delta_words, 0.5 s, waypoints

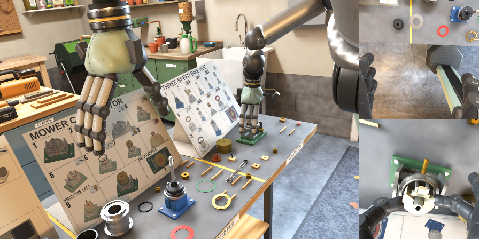R 228 464 1015, -4 100 3, -39 1 -92, 37, tips 0 -29 129, 23 79 145, 0 26 130, -23 78 145. L -100 175 425, 0 100 -1, 68 0 73, 126, tips 0 76 145, 23 -74 147, 0 -74 147, -23 -74 147. Base. Camera 535, -4 39 92, 99 11 0

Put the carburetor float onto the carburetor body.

R down 3 near 1 close 4t500501500i500500500m500499500r500500500 L right 0 B500500500
